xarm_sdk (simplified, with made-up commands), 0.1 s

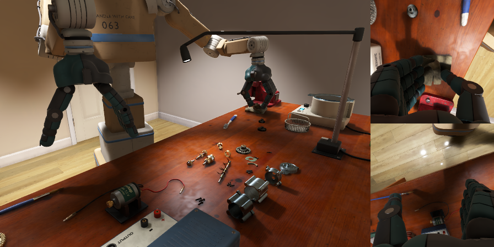R 661 -242 888, 0 0 -100, 0 100 0, 156, tips 0 -96 181, 43 93 184, 14 93 184, -14 93 184, -43 93 184. L 444 550 811, 9 6 -99, -83 -54 -10, 42, tips 0 36 181, 43 -32 183, 14 -32 183, -14 -32 183, -43 -32 183. Camera 1247 -300 1094, -83 46 -33, 48 87 0
right.set_servo_cartesian([661.1, -241.7, 887.8, -179.8, -0.1, -180.0])
right.set_gripper_position(850)
right.move_thumb(0.0, -95.8, 180.6)
right.move_index(42.7, 92.9, 183.7)
right.move_middle(14.2, 92.9, 183.7)
right.move_ring(-14.2, 92.9, 183.7)
right.move_little(-42.7, 92.9, 183.7)
left.set_servo_cartesian([443.5, 550.3, 810.8, -174.0, -0.1, -56.8])
left.set_gripper_position(230)
left.move_thumb(0.0, 35.8, 180.5)
left.move_index(42.7, -32.4, 183.4)
left.move_middle(14.2, -32.4, 183.4)
left.move_ring(-14.2, -32.4, 183.4)
left.move_little(-42.7, -32.4, 183.4)

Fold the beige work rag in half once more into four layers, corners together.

right.set_servo_cartesian([661.2, -241.7, 887.7, -179.8, -0.2, -180.0])
left.set_servo_cartesian([443.6, 550.7, 809.0, -174.4, 0.2, -56.7])
left.set_gripper_position(234)
left.move_thumb(0.0, 36.3, 180.4)
left.move_index(42.7, -32.5, 183.4)
left.move_middle(14.2, -32.5, 183.4)
left.move_ring(-14.2, -32.5, 183.4)
left.move_little(-42.7, -32.5, 183.4)
